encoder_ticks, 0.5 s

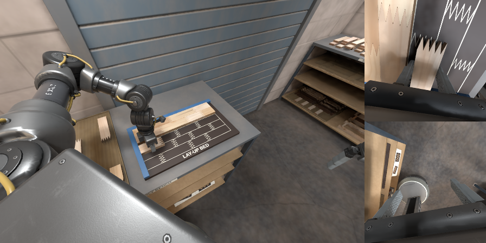R joints 119 42 -122 108 -73 17 152, 506 -331 230, 0 0 -100, 0 -100 0, 110. L joints 87 56 -115 124 -68 -17 -58, 381 355 36, 0 0 -100, -54 -84 0, 47. Torso joints 802. Base. Head 29 49. Camera 120 37 646, 58 32 -75, 48 -88 0
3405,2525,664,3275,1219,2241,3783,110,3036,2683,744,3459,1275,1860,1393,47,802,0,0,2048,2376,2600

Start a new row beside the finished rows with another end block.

3405,2526,664,3274,1219,2241,3782,110,3034,2682,745,3456,1275,1860,1389,62,802,0,0,2049,2375,2600
